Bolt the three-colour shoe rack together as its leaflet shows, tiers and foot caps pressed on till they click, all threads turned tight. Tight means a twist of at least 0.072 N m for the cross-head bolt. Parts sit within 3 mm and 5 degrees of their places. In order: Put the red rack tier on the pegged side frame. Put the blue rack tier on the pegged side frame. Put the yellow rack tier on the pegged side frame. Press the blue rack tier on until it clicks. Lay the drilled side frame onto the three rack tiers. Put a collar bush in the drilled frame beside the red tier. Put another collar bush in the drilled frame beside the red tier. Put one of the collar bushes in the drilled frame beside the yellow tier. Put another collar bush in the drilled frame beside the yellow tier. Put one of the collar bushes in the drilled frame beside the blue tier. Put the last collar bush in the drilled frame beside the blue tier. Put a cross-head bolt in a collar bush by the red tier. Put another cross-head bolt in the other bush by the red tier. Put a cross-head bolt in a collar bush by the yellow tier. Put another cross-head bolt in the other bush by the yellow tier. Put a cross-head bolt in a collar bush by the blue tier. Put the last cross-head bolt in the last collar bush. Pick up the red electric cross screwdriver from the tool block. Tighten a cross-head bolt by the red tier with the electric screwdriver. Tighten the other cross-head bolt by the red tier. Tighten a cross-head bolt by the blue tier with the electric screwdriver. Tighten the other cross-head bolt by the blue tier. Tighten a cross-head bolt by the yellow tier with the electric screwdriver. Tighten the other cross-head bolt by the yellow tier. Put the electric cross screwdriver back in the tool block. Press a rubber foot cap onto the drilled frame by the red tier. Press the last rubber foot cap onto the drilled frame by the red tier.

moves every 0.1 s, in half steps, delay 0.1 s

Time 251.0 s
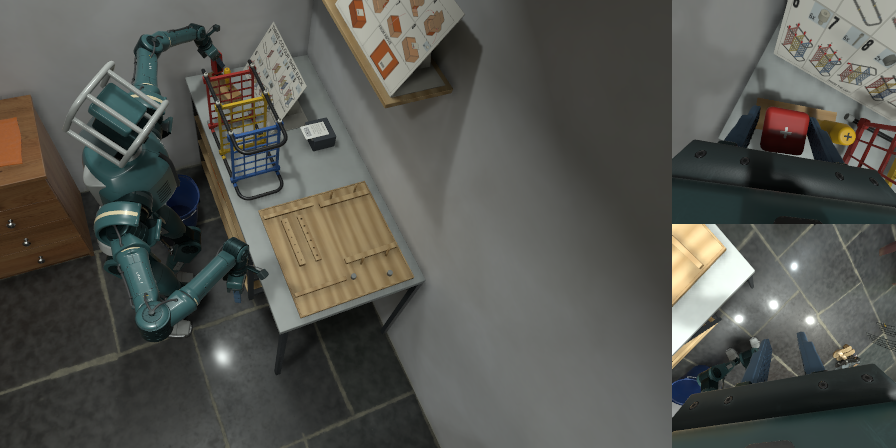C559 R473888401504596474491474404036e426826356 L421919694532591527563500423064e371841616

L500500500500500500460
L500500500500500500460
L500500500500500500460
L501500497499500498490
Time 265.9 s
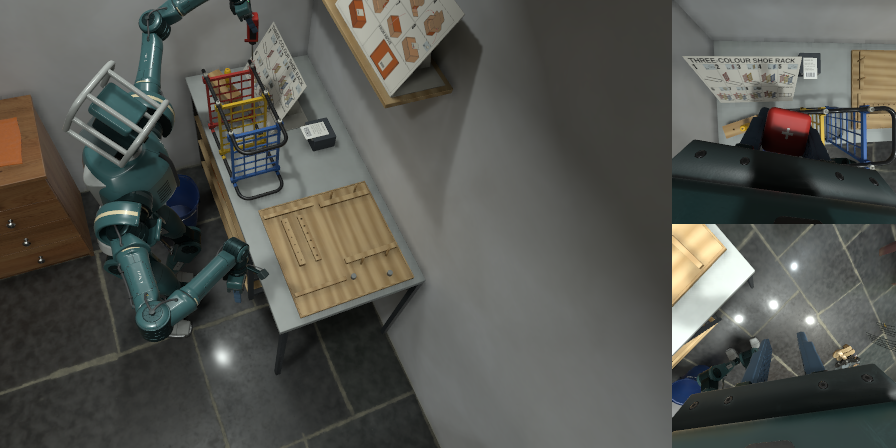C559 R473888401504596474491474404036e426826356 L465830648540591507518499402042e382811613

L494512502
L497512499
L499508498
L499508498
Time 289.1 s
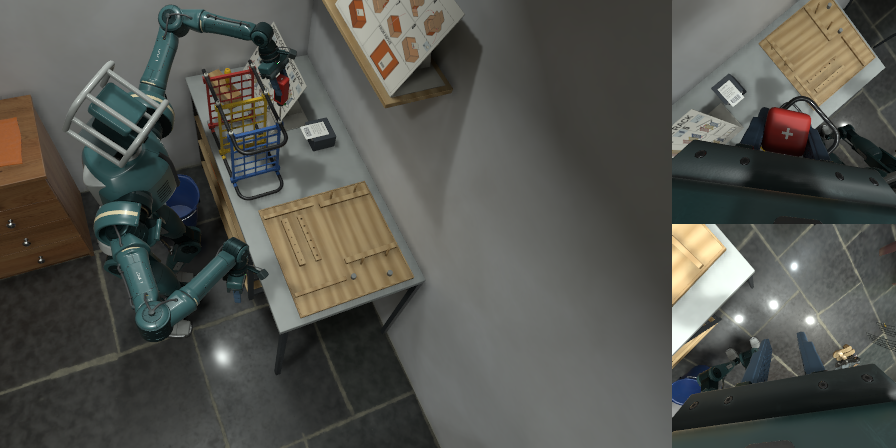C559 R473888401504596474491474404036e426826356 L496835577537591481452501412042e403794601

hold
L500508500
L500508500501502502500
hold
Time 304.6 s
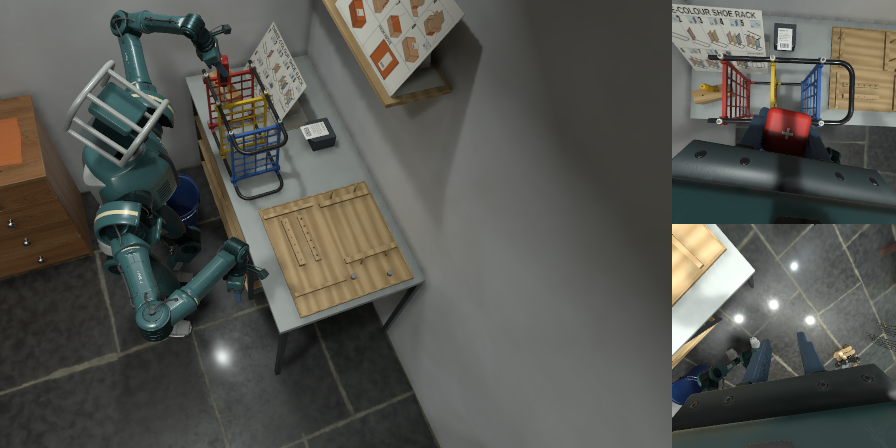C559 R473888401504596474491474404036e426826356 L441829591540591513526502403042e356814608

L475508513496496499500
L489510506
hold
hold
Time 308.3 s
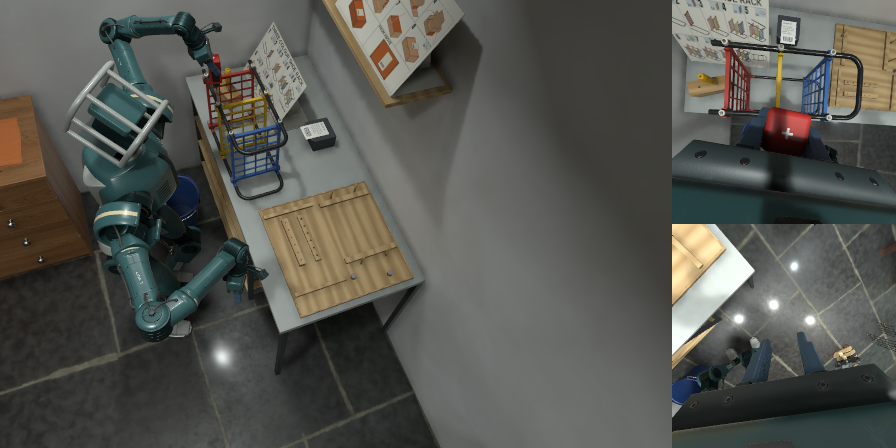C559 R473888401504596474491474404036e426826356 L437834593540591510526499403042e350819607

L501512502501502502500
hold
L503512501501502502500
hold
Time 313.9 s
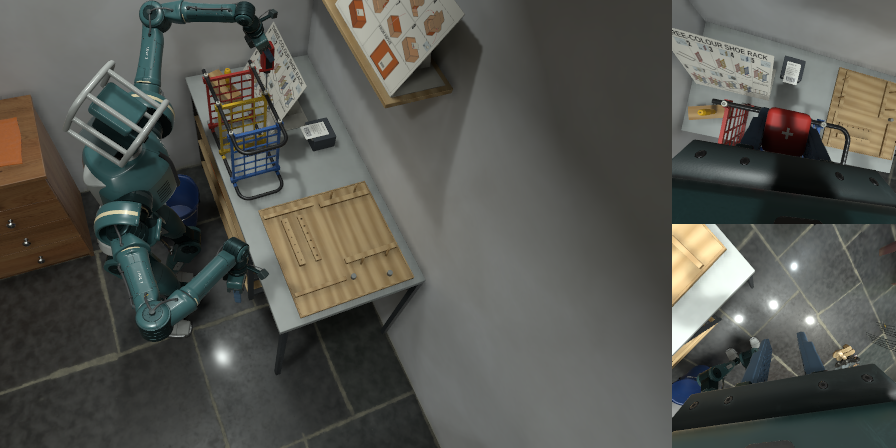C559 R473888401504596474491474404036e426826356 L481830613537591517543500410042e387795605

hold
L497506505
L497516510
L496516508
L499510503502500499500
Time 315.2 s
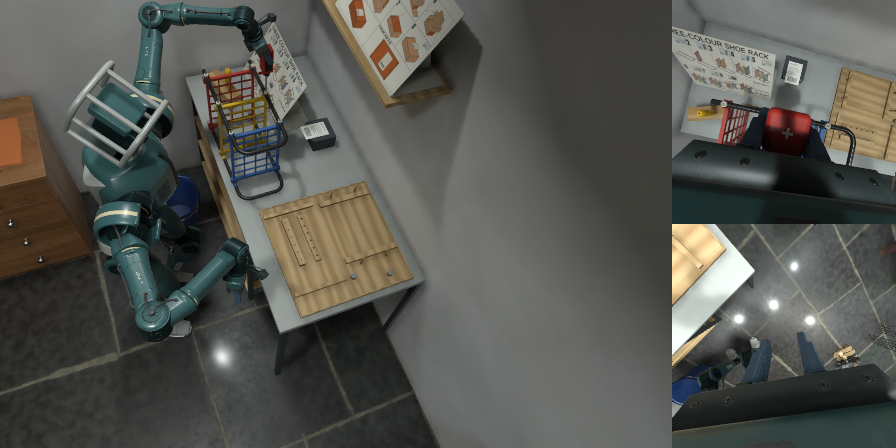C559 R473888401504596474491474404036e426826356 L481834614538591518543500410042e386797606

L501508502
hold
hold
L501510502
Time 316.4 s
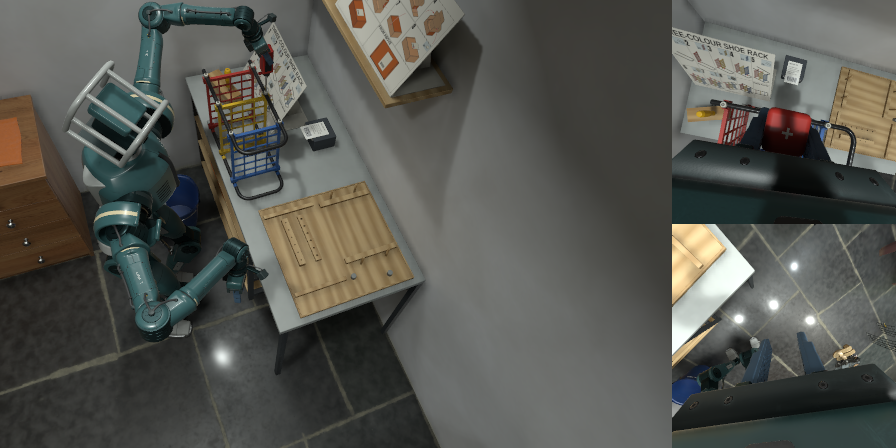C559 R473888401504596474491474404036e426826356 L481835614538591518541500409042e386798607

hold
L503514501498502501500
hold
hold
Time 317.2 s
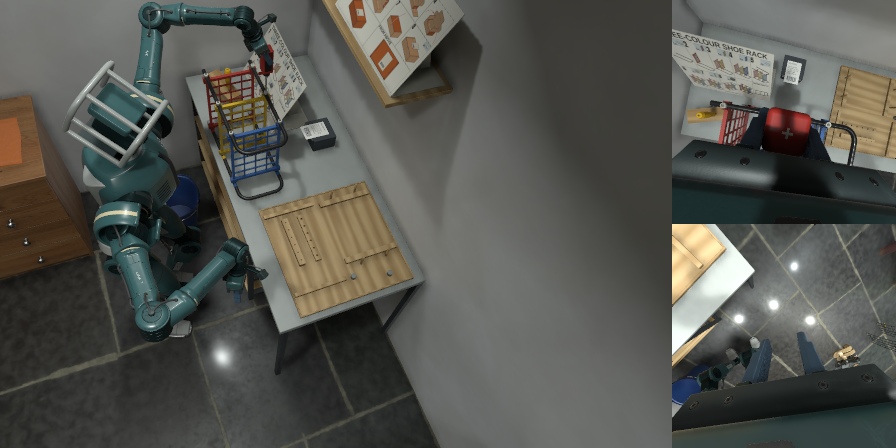C559 R473888401504596474491474404036e426826356 L481835614538591517540500408042e386798607

L503514501498502501500
hold
L503512501
L503510501
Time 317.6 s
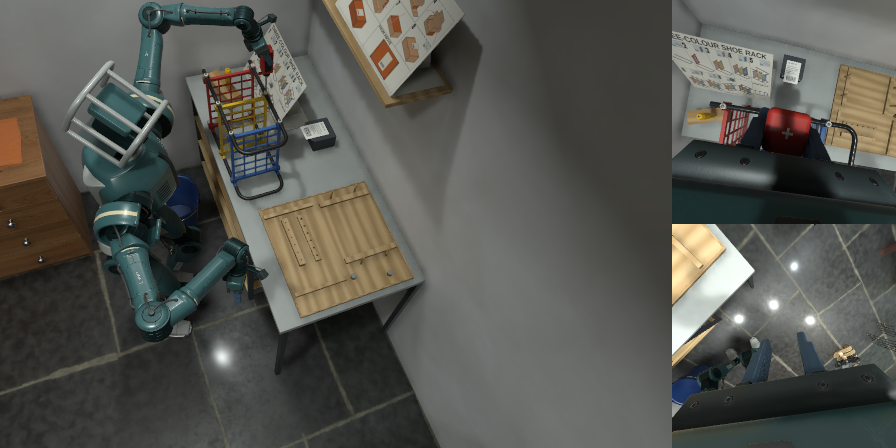C559 R473888401504596474491474404036e426826356 L481835614538591517539500408042e386799607

L503510501500502500500
hold
hold
hold
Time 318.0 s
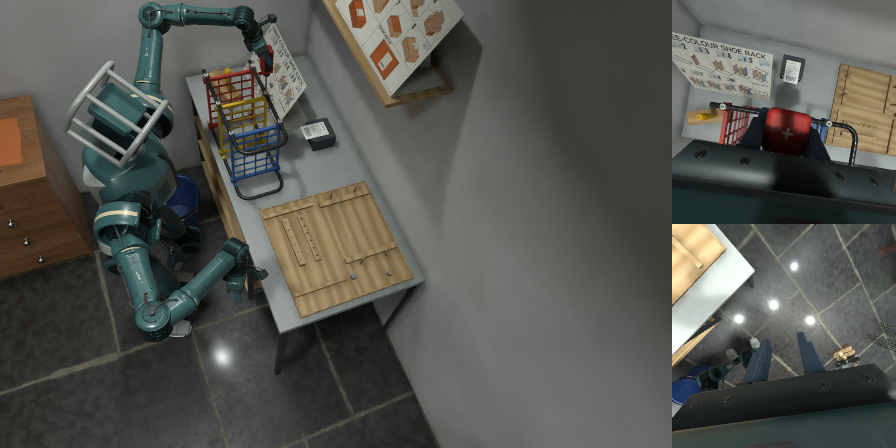C559 R473888401504596474491474404036e426826356 L481835614538591517538501408042e386799607

L501508504498502501500
hold
L503508501
L502508499500502500500
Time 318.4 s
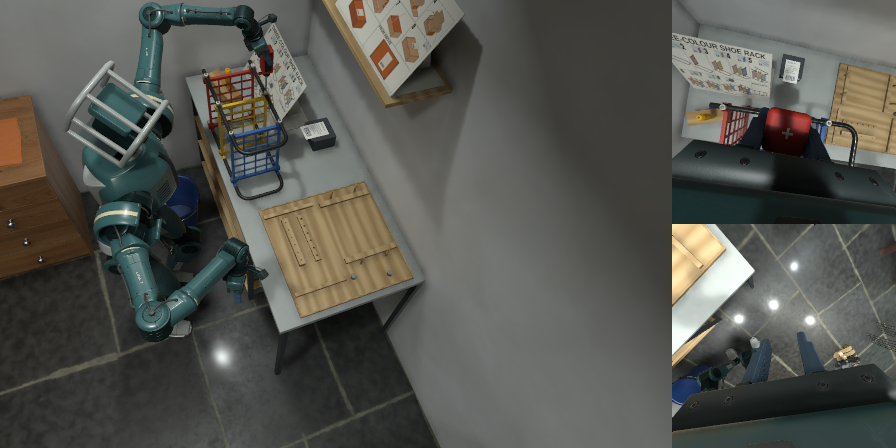C559 R473888401504596474491474404036e426826356 L481835614538591515538500407042e386799607

hold
hold
hold
hold
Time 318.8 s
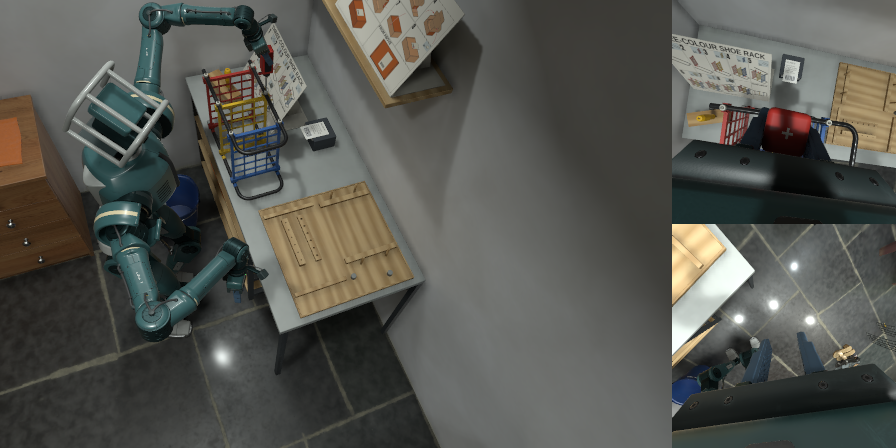C559 R473888401504596474491474404036e426826356 L481835614539591516537500407042e386799607

L503508501500502500500
hold
hold
hold
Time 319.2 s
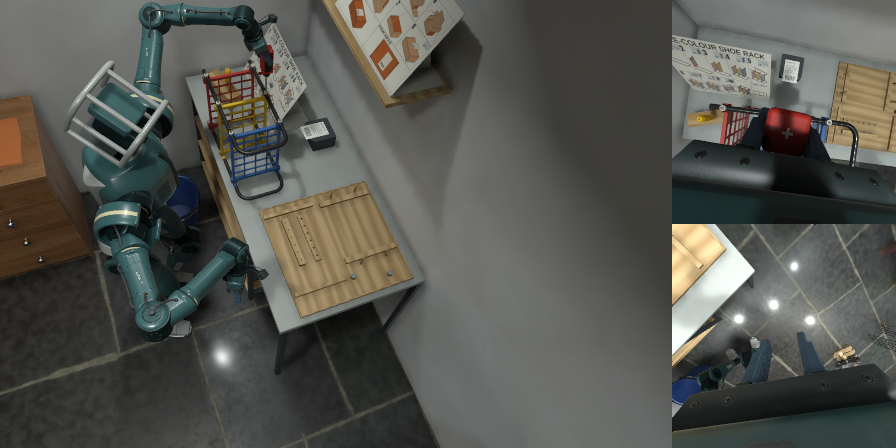C559 R473888401504596474491474404036e426826356 L481835614539591515536500407042e386799607

L501508502500502500500
hold
L503508501500502500500
hold
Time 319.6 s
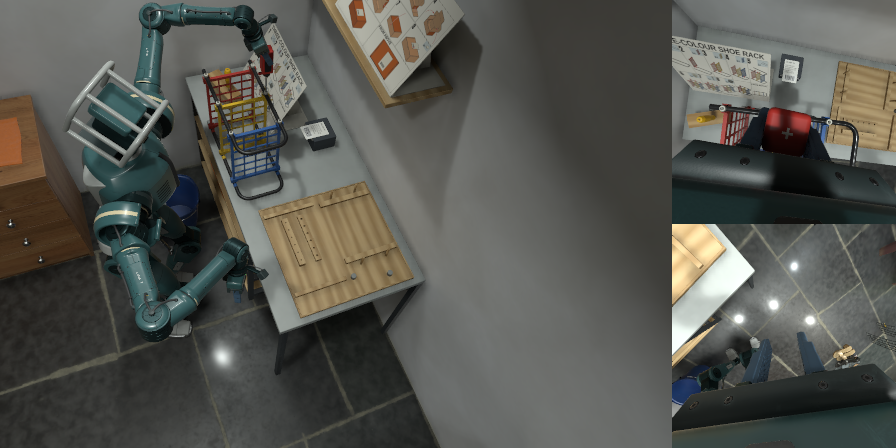C559 R473888401504596474491474404036e426826356 L481835614539591515535500406042e386799607

L503508501500502500500
hold
hold
hold
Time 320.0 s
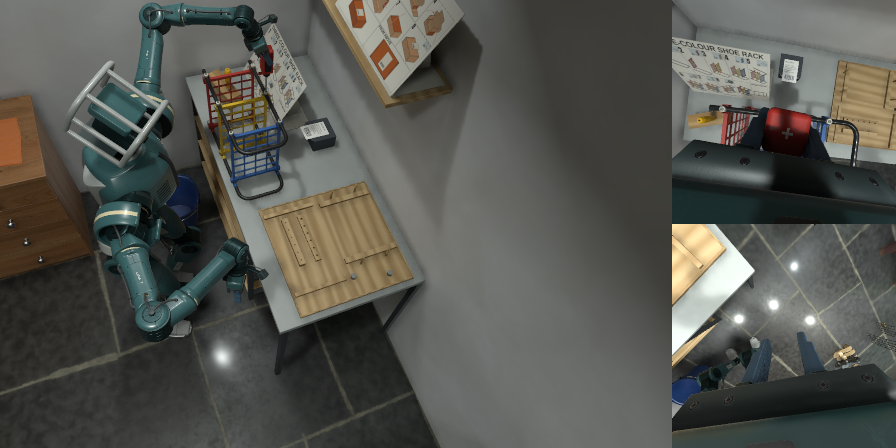C559 R473888401504596474491474404036e426826356 L481835614539591515534500406042e386800607

L503508501500502500500
hold
hold
hold
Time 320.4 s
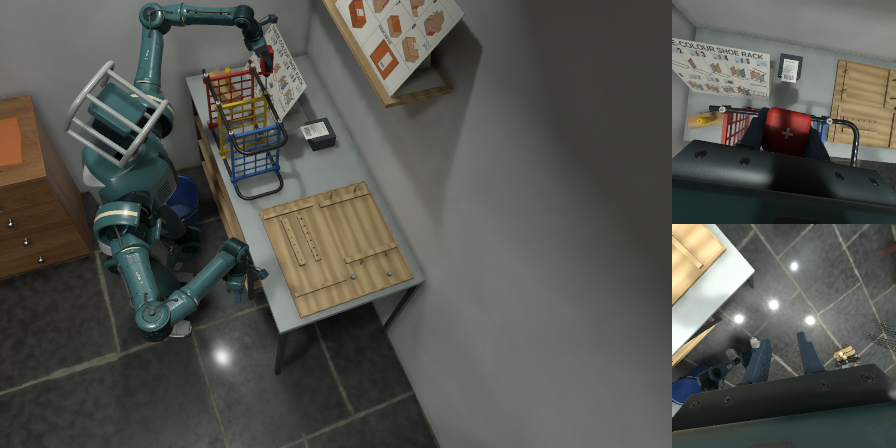C559 R473888401504596474491474404036e426826356 L481835614539591514533500406042e386800607

L501508502499502498500
hold
L503508501500502500500
hold
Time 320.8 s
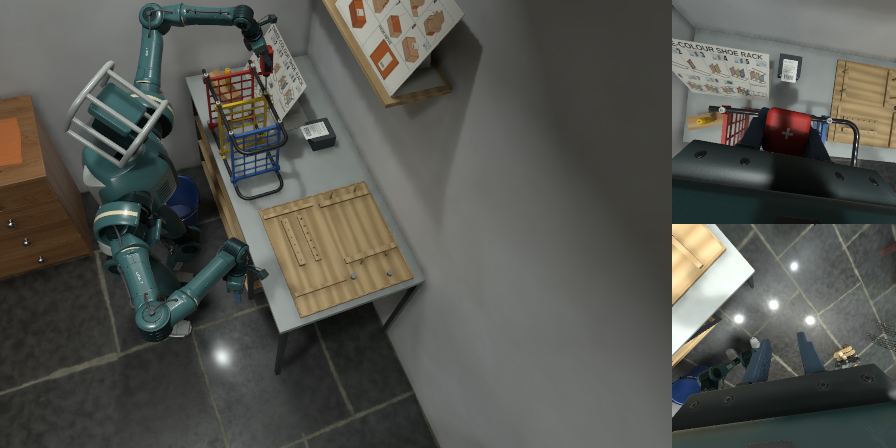C559 R473888401504596474491474404036e426826356 L481836614539591514533500406042e385800608

L503508501500502500500
hold
hold
L501500502500500500500
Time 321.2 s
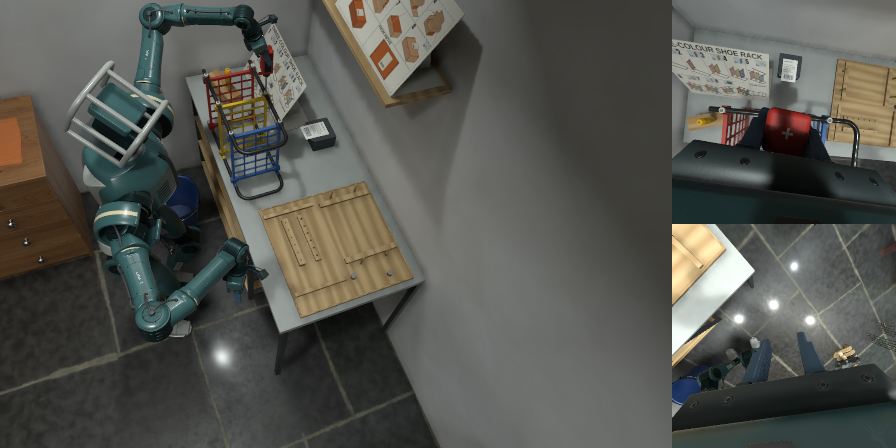C559 R473888401504596474491474404036e426826356 L481836614539591513532500405042e386800608

hold
hold
hold
hold
L500500500502494499500
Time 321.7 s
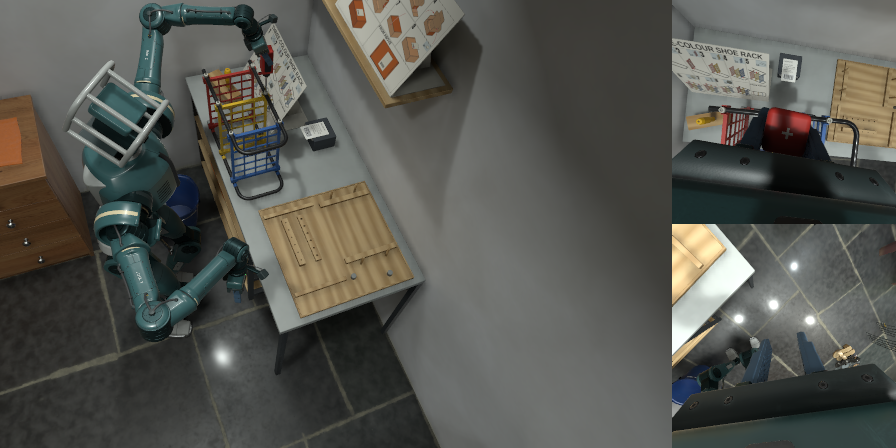C559 R473888401504596474491474404036e426826356 L481836614539591513533500406042e386800608

L500498500502488499500
L500498500500486500500
L501498502500488500500
L500494500500492500500
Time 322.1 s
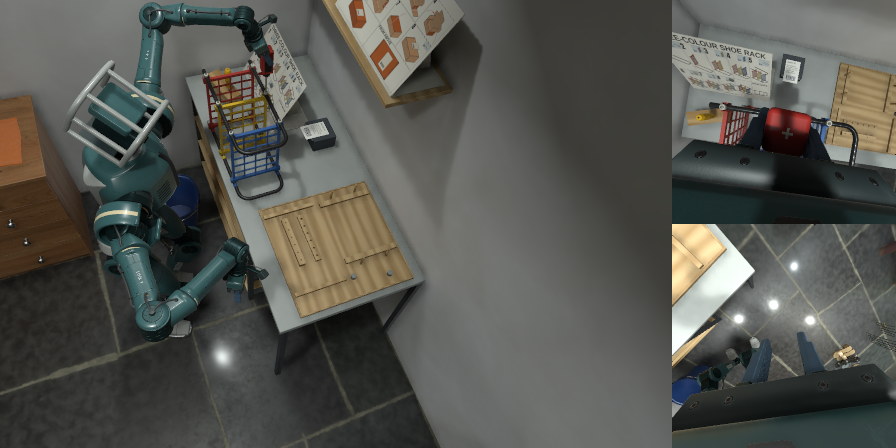C559 R473888401504596474491474404036e426826356 L481836614538591517540500408042e386798607

L500488500
L500470500
L499456504502500499500
L501460523504498499500
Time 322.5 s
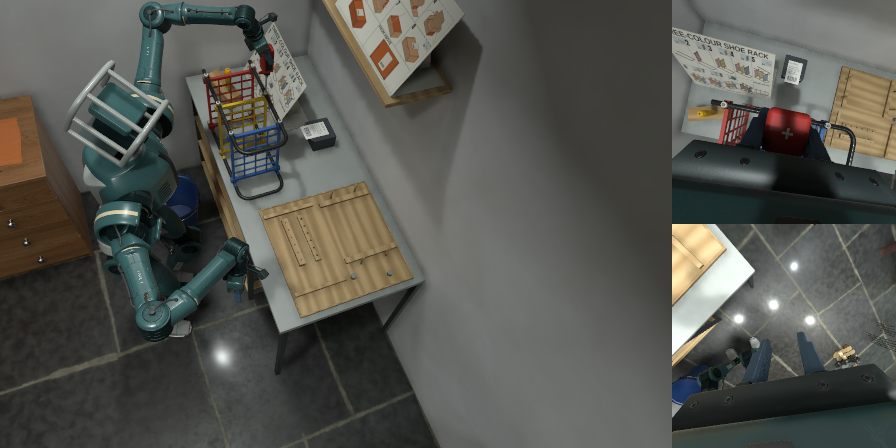C559 R473888401504596474491474404036e426826356 L481833615537591517542500409042e387797606

L503478547506496500500
L502502580511492501500
L499518602513490500500
L493532610513488502500
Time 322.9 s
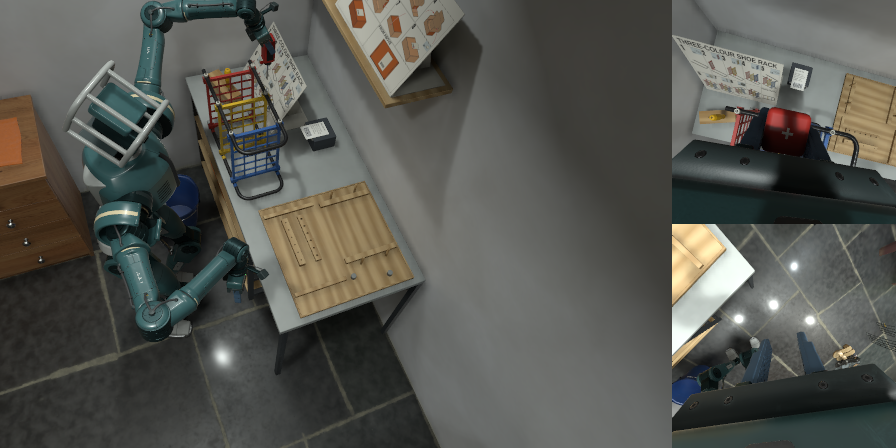C559 R473888401504596474491474404036e426826356 L481829627536590524546506411042e388797606

L486540608511488502500
L476546603510490505500
L464548599510492505500
L451550593508492506500
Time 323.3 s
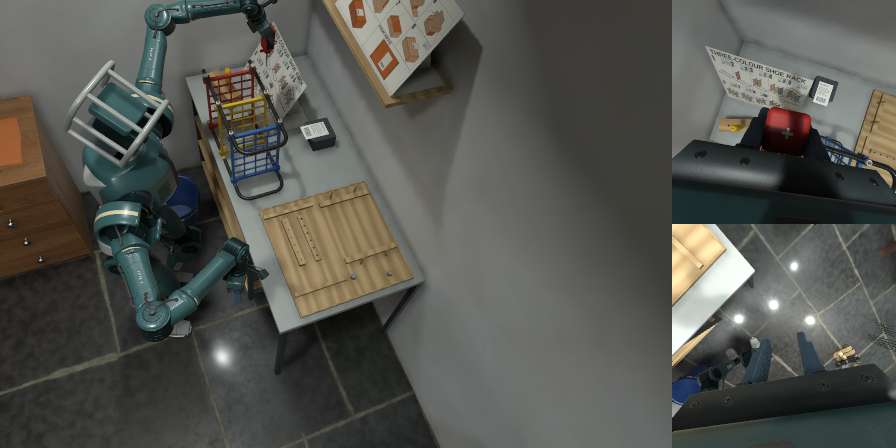C559 R473888401504596474491474404036e426826356 L477839649531589534552514416042e389803609

L440550584507490508500e478534516
L429552577506490511500e474534515
L425554572504492511500e472540516
L424556570501492510500e474542515
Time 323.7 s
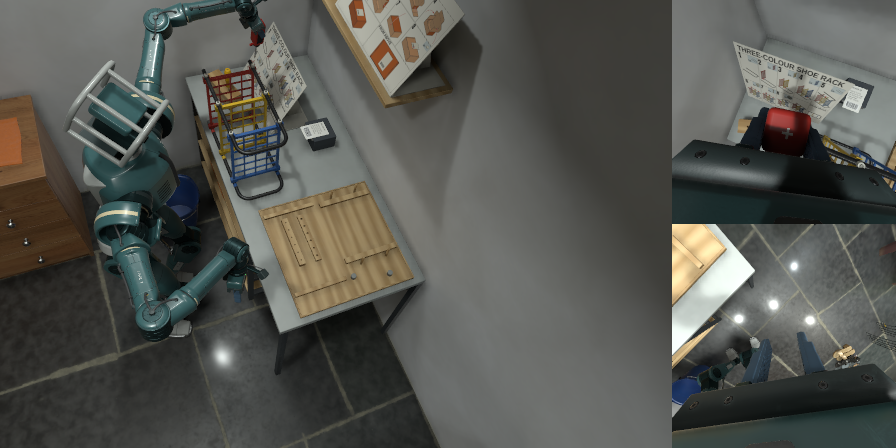C559 R473888401504596474491474404036e426826356 L464850667524589540556521420042e383812613

L424558568501492508500e473542513
L425558565499492504500e472536510
L424560564497494503500e474526505
L424564555492496501500e477514501
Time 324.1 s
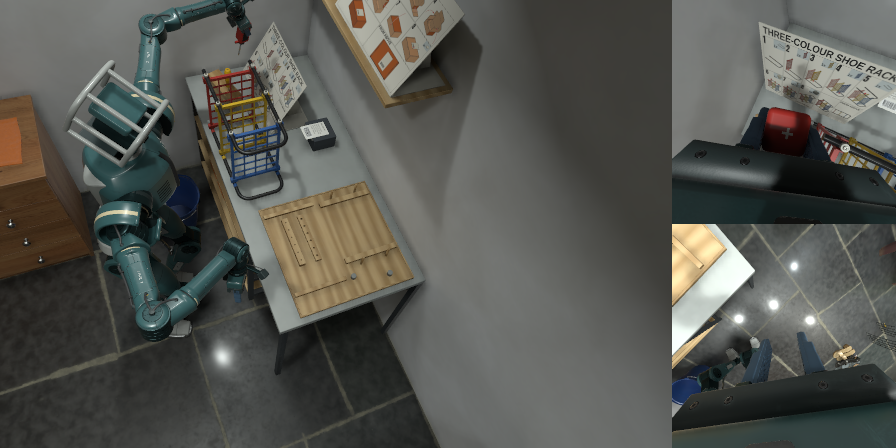C559 R473888401504596474491474404036e426826356 L451861679518590540559523422042e379818615

L425570547488498496500e477510499
L426576536486500490500e472510499
L425578528485502486500e473512501
L427582522486502484500e475514500
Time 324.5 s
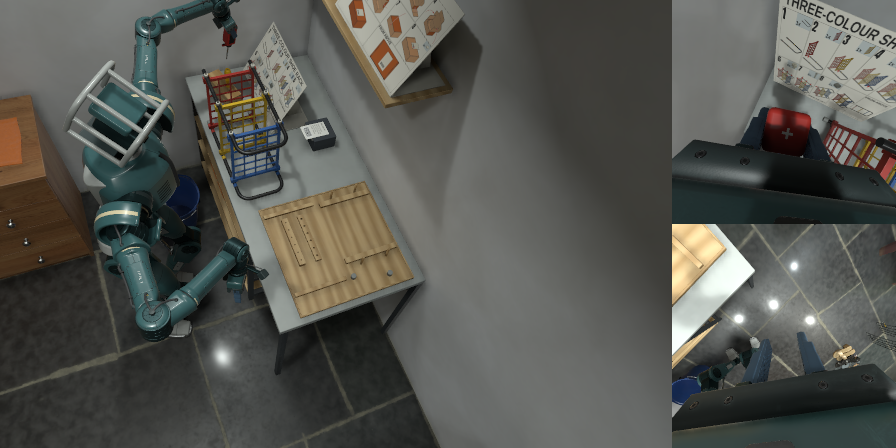C559 R473888401504596474491474404036e425826356 L434879690522592532560513421042e372822615

L435582520490500482500
L453572512494498487500
L472556505496498493500
L488530502
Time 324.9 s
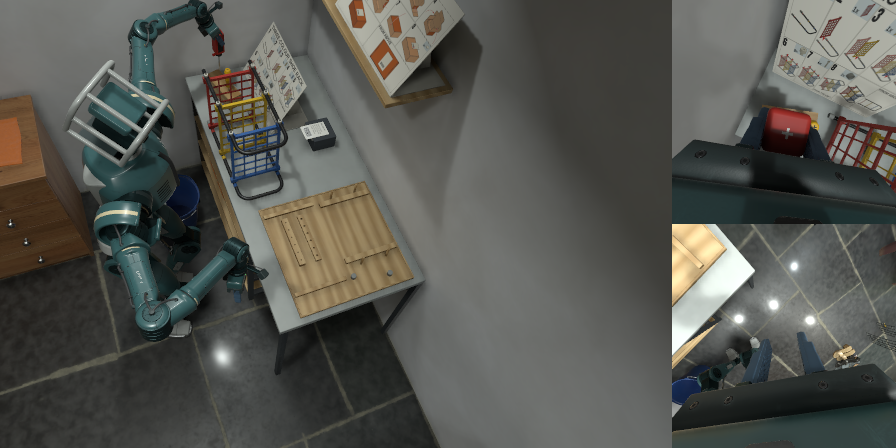C559 R473888401504596474491474404036e426826356 L423893694532591527561502420042e369825615

hold
hold
hold
L494518494500498500500
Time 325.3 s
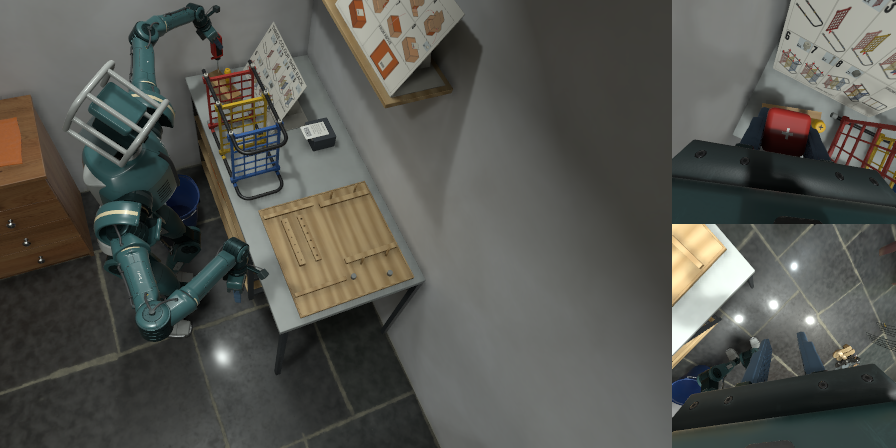C559 R473888401504596474491474404036e426826356 L421897694533591526561501421042e370827615

L490538491
L493542492
L499532496
L500518500
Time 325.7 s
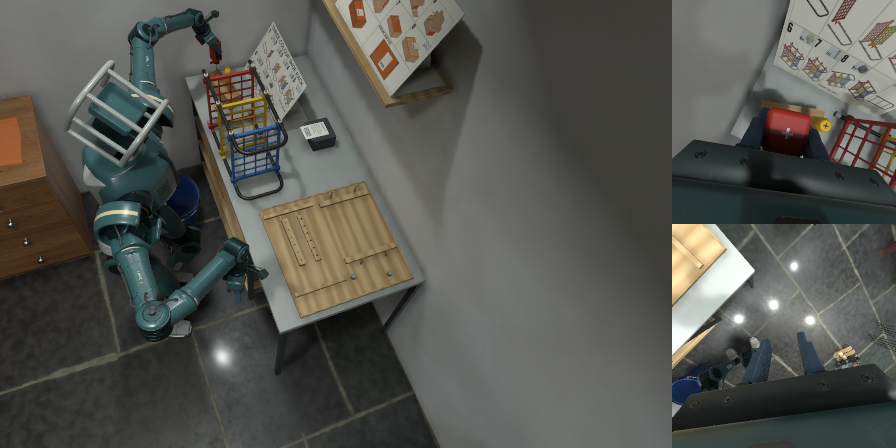C559 R473888401504596474491474404036e426826356 L420904693533591526562500421042e370828616

hold
hold
hold
L499516498
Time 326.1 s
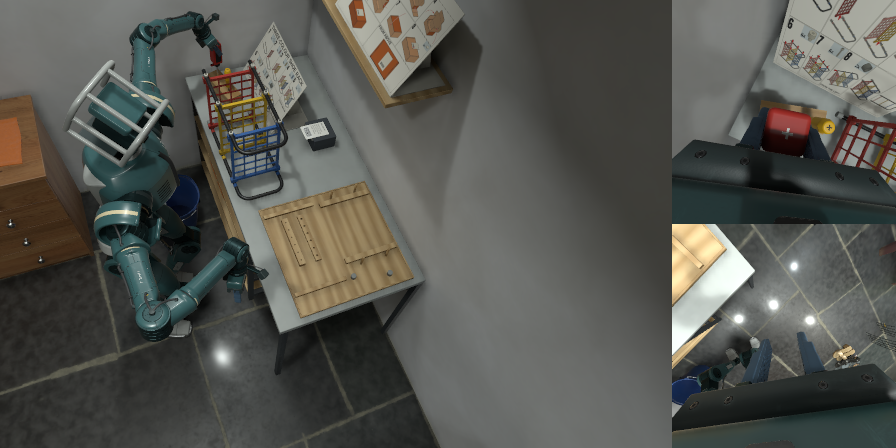C559 R473888401504596474491474404036e426826356 L420906693533591526562501421042e370829616

L499534498498500501500
L499544498
L498544501
L497540499
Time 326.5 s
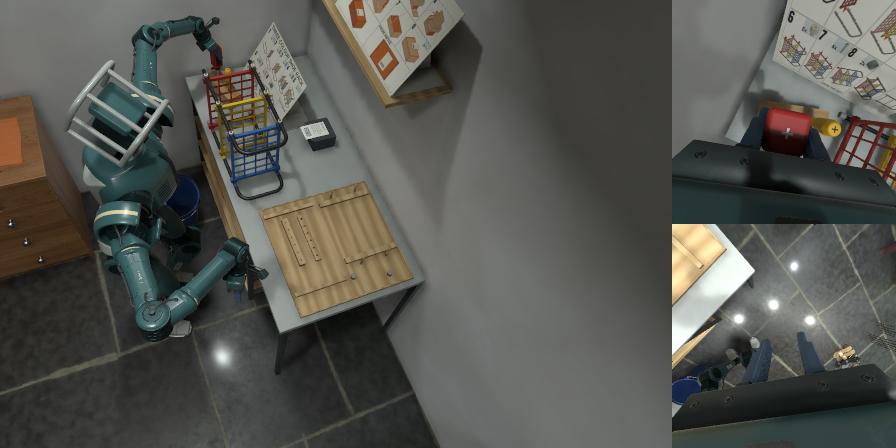C559 R473888401504596474491474404036e426826356 L420913693533591526561500421042e373833616

L497534499499500503522
L497520499
hold
hold
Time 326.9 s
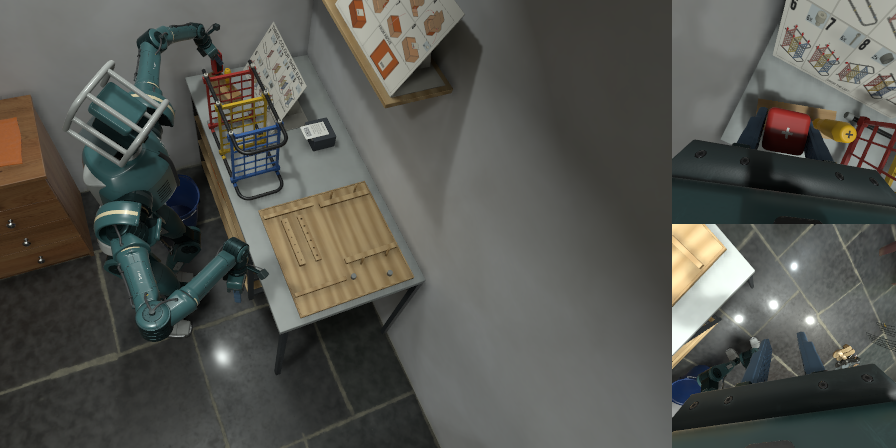C559 R473888401504596474491474404036e426826356 L420919693533591526562500421055e375835617

hold
hold
L499498498
L493480492
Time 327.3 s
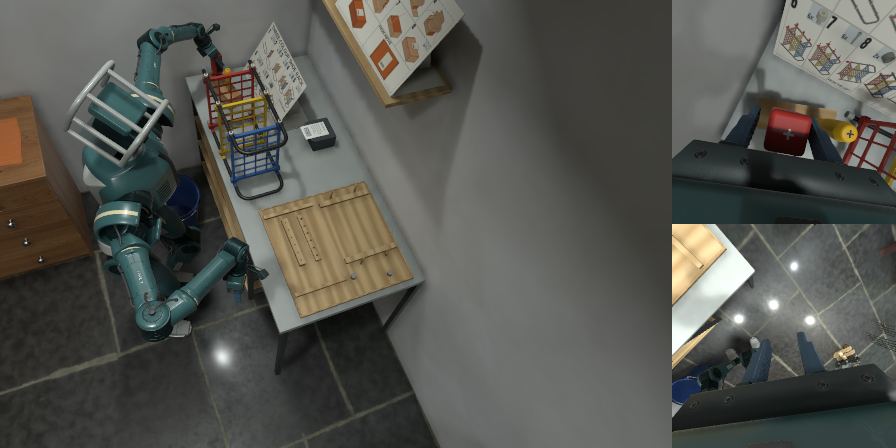C559 R473888401504596474491474404036e426826356 L420919693532591526561500421064e375835617

L485458486
L478442484
L479436482
L492436475
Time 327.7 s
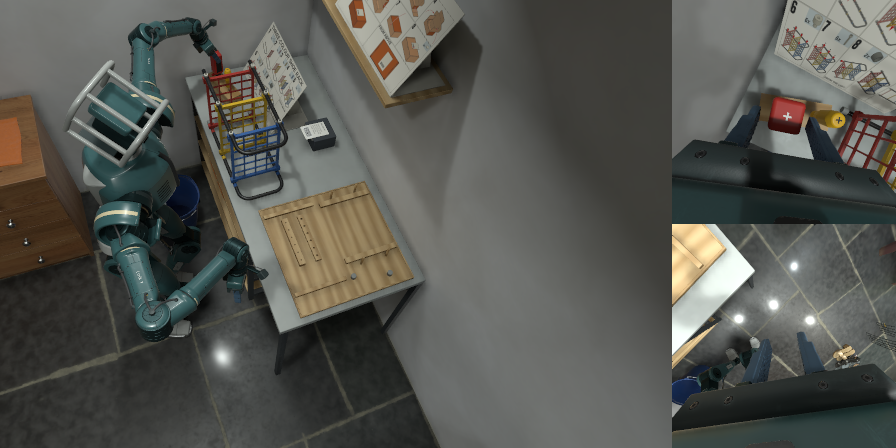C559 R473888401504596474491474404036e426826356 L416908690532591526562500421064e367826615

L509436470
L534436457496500499500
L555434445494500500500e497452486
L565432436495500497500e499448484
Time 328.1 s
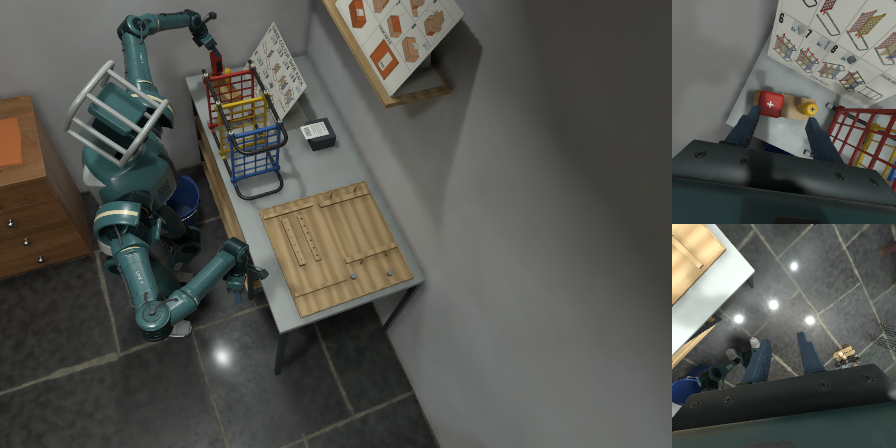C559 R473888401504596474491474404036e426826356 L422895681532592524562498421064e363816611

L564430434497500497500e497446480
L558428434499500492500e492448477
L557428432501500489500
L560432429501500489500
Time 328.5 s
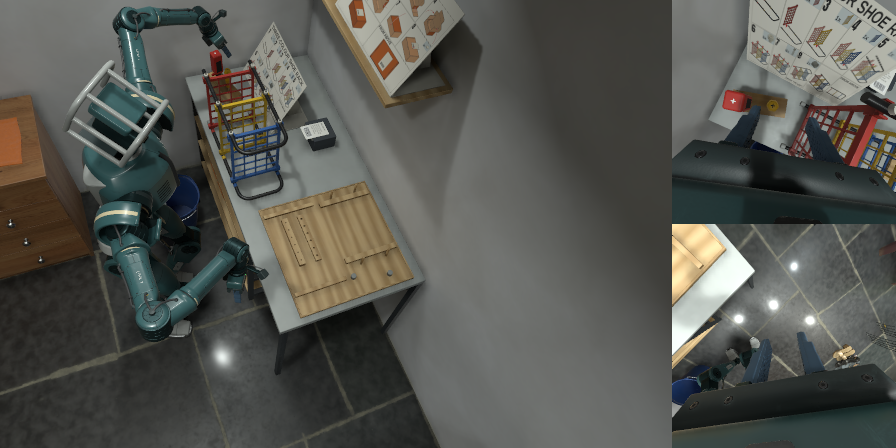C559 R473888401504596474491474404036e426826356 L433881669536591523562496422064e362807608

L564438426499500490500
L566454421498502488500
L567468416497502484500
L562484414495506479500e496486489
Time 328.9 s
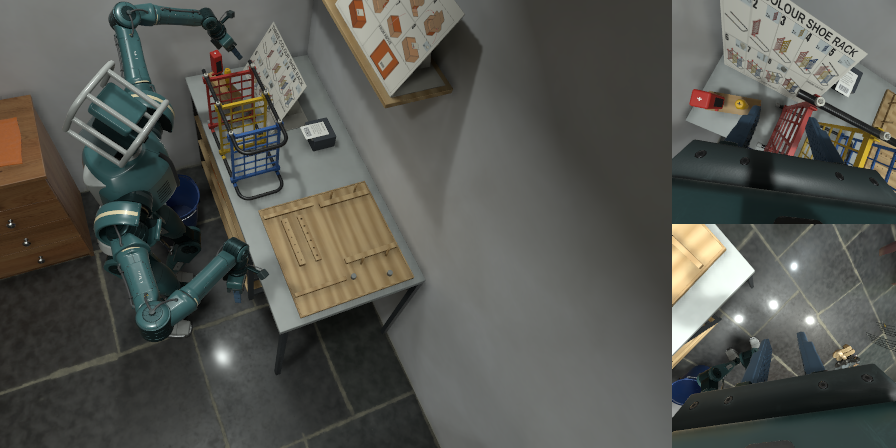C559 R473888401504596474491474404036e426826356 L447870653543587523561490422064e362799603

L555492420493510473500e485500494
L540496438494512475500e481512500
L526498459495510480500
L512500479496506489500
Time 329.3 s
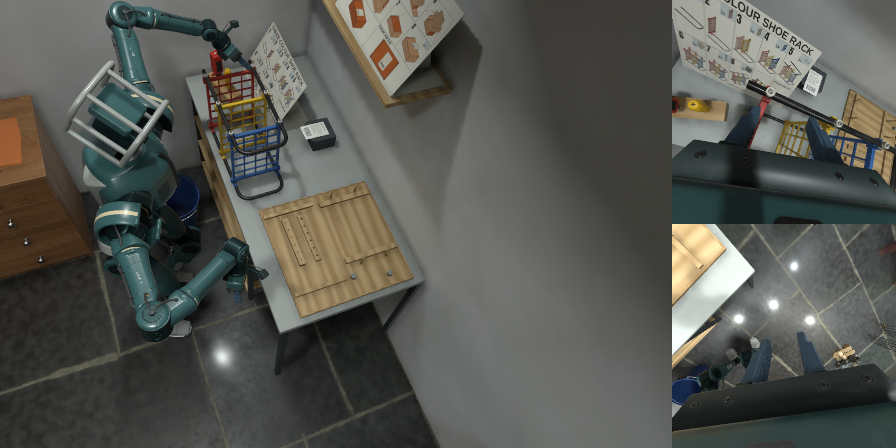C559 R473888401504596474491474404036e426826356 L458868637559579516553477418064e359798602

hold
L500500500
hold
hold
hold
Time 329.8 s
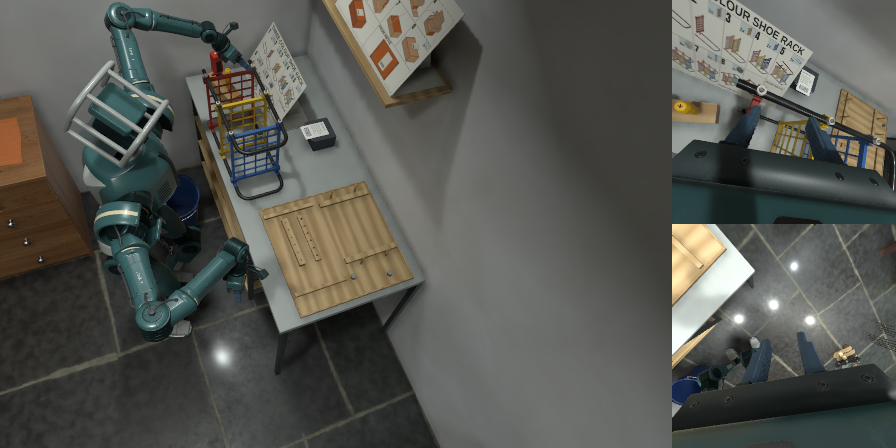C559 R473888401504596474491474404036e426826356 L458868637561578514551475418064e358799602

R500496500 L500496500
R500488500e500486500 L500488500e502484499
R500480500e500478500 L500480500e502476499
R500482500e500480500 L500482500e500478500
hold
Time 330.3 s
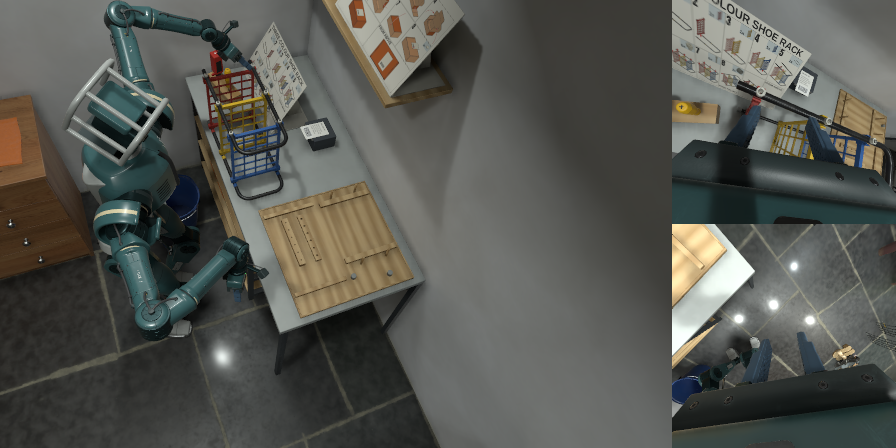C559 R473886401504596474491474404036e425824356 L458865637561578514551475418064e358797602

hold
hold
hold
hold
B501496496
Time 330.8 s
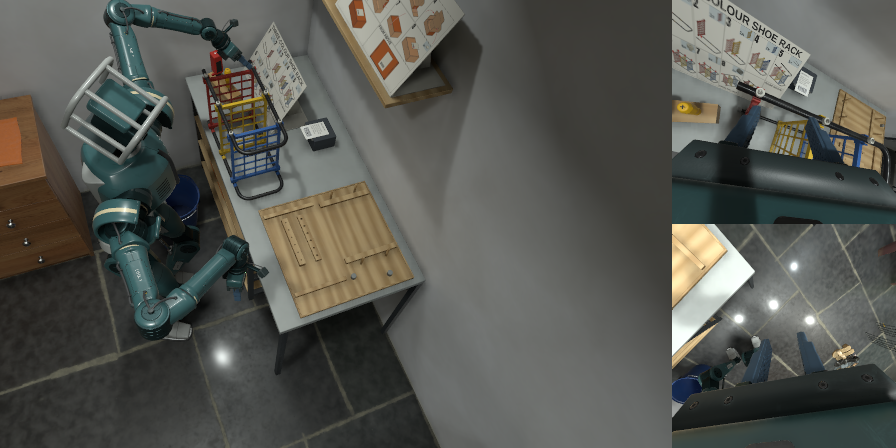C559 R473885401504596474491474404036e426823356 L458864637561578514551475418064e358796602

B504490487
B508482477
B510475469
B512470463
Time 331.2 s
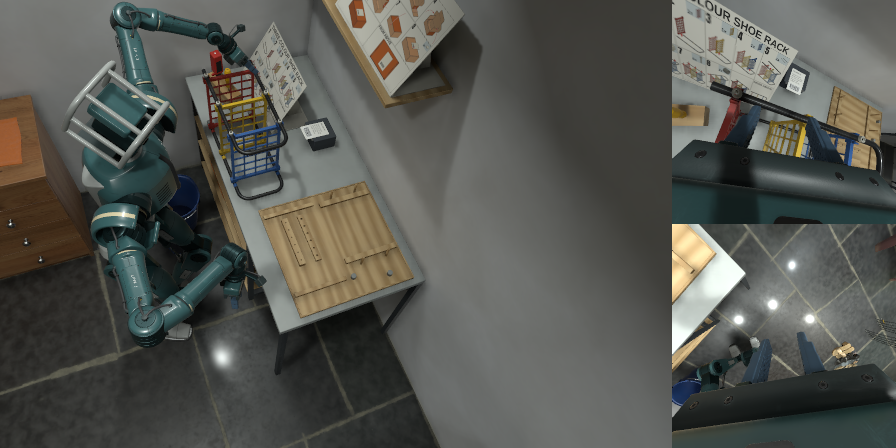C559 R471885389503596474486474404036e421823347 L470865625562578511547475415064e368796596

B513467459
B513466458
L500500500 B512468460
B511472464
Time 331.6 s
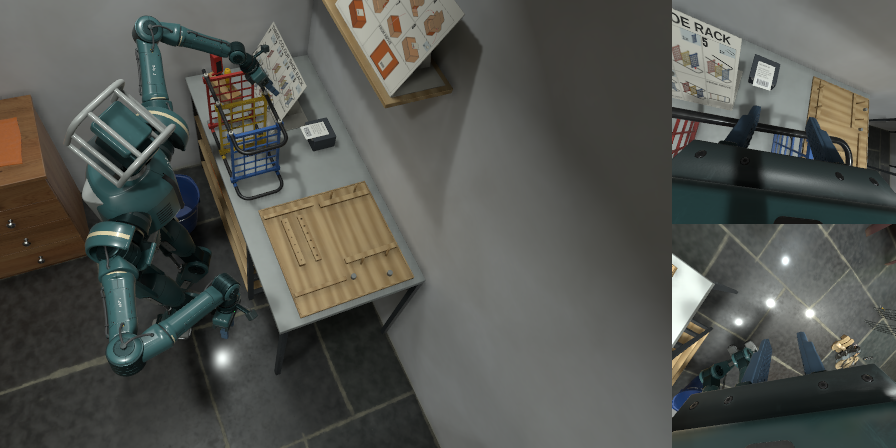C559 R465885365499596474474475407036e411823329 L493864599562578503536475410064e388796583

B509477471
B506484480
B503492490
B503495493
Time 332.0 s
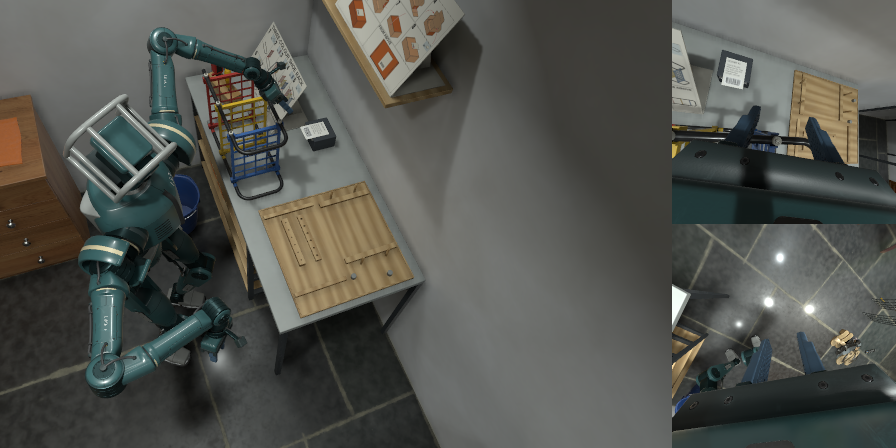C559 R461885352498597474468475409036e405823321 L503864584562578500531475408064e397795575

B509491485
B517483472
B525474460
B529469453
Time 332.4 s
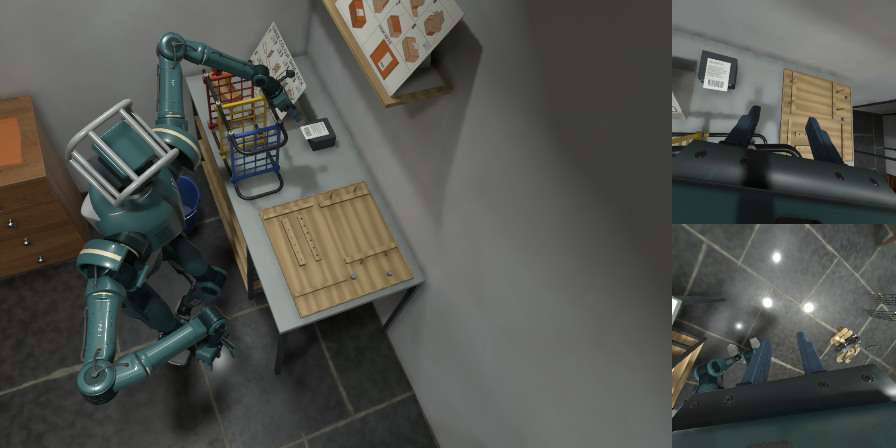C559 R458885340496596474462474411036e399823312 L517865568562578495523475406064e411796566

B530467451
B528469453
B524473460
B518480470
